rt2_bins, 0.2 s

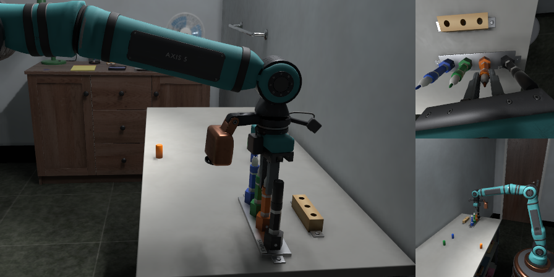R 754 -177 108, 0 0 -100, -2 -100 0, 21. Camera 379 -904 478, 30 90 -32, 95 -30 3

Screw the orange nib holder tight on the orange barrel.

0 128 128 128 128 128 128 180
